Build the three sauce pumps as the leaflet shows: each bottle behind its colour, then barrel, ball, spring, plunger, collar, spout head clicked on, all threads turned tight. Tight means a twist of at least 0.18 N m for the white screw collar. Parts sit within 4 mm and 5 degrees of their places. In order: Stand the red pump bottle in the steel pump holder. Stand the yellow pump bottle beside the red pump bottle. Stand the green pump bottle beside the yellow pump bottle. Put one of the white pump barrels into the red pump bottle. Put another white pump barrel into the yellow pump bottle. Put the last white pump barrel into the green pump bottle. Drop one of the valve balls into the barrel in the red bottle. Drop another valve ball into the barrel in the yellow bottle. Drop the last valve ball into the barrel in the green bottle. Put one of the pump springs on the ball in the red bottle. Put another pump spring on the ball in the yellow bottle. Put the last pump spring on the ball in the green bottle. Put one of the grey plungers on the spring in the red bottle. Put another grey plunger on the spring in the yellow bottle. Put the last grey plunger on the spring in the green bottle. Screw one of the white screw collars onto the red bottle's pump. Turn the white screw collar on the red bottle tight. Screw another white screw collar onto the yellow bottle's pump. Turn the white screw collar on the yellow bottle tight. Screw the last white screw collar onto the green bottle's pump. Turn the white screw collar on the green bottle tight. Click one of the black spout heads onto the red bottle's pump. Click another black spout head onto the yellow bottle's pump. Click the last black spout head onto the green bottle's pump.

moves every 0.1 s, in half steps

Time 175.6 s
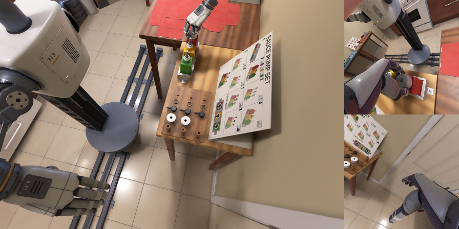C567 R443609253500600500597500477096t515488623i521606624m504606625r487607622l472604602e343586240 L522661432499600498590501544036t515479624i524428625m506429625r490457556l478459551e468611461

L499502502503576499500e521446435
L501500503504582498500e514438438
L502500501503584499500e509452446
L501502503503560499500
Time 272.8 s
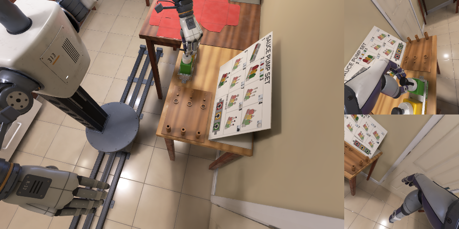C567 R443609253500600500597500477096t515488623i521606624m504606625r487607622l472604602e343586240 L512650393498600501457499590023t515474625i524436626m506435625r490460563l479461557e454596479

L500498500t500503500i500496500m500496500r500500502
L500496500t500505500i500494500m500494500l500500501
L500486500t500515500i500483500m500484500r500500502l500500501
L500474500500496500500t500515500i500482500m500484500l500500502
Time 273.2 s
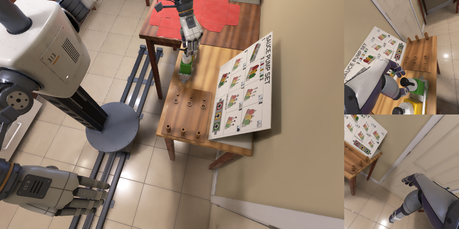C567 R443609253500600500597500477096t515488623i521606624m504606625r487607622l472604602e343587240 L512648393498600501457499590043t514483625i524425626m506424625r490460564l478461558e453596479

L492458502500488500500r500500502
L481448504501478498500
L455450511501470498500i500499500
L428458515501466498500t501500500e449474538
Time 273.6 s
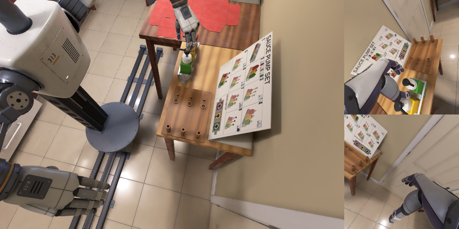C567 R443609253500600500597500477096t515488623i521606624m504606625r487607622l472604602e343587240 L506639395499600501442499582060t514491625i524416626m506416625r490460566l478461559e449592482

L410462521498462499500e440480545
L408462521498462499500e441482540
L410466521500462500500
L419468519500466500500
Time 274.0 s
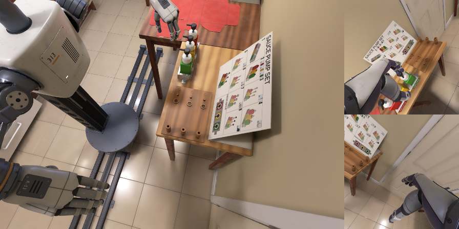C567 R443609253500600500597500477096t515488623i521606624m504606625r487607622l472604602e343587240 L490632399500600500425500566060t515491625i524416626m506416625r490460566l478461559e437588490

L439476513500474500500
L461484508502484501500
L483492504502492501500
L494498501
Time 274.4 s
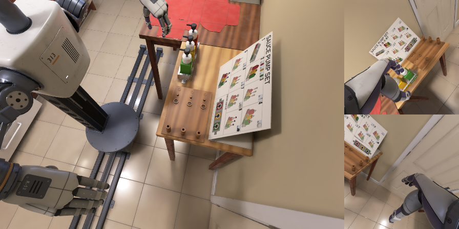C567 R443609253500600500597500477096t515488623i521606624m504606625r487607622l472604602e343586240 L481628401501600500417501555060t515491625i524416626m506416625r490460566l478461559e433588493

hold
hold
hold
hold
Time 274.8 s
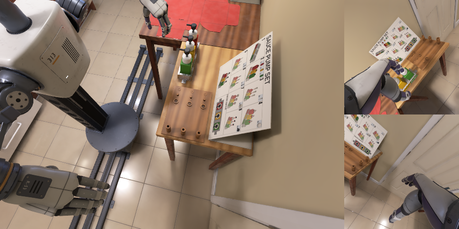C567 R443609253500600500597500477096t515488623i521606624m504606625r487607622l472604602e343586240 L481628401501600500417500555060t515491625i524416626m506416625r490460566l478461559e433588493

hold
hold
hold
hold
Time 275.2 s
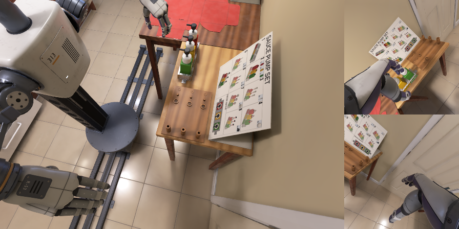C567 R443609253500600500597500477096t515488623i521606624m504606625r487607622l472604602e343586240 L481628401500600500417500555060t515491625i524416626m506416625r490460566l478461559e433588493

done
